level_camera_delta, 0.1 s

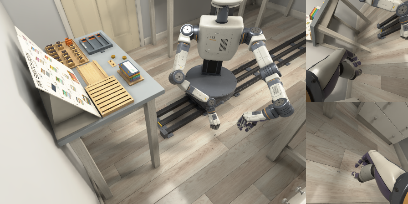R 404 1332 965, -1 100 0, 33 0 -95, 7, tips 15 31 125, 15 63 125, 7 43 74, -10 40 66, -22 39 60. L 439 928 657, -23 95 -23, 89 10 -45, 13, tips 15 -33 125, 24 -60 125, 7 -61 126, -10 -40 66, -21 -39 60. Base. Camera 1467, -5 72 69, 100 6 0

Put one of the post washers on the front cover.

R521535508500494500496t501503499i501494499m500500498r500500500l501500499 L500500500500500500501t500500500r500500500l500500500 B500500500
